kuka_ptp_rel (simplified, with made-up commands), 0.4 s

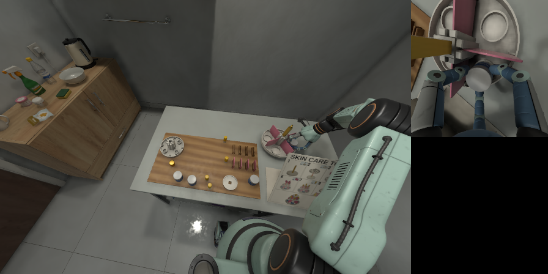R joints 30 58 72 23 57 40, 537 -238 859, 3 32 -95, 10 -94 -31, 42, tips 0 -28 146, 25 15 147, -26 15 146. Torso joints 319. Base. Camera 39 220 1559, 55 8 -83, 14 -99 0

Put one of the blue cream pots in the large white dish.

PTP_REL {A1 -0.07, A2 1.31, A3 -0.53, A4 0.21, A5 -0.74, A6 -0.30}
GRIP(27.4)
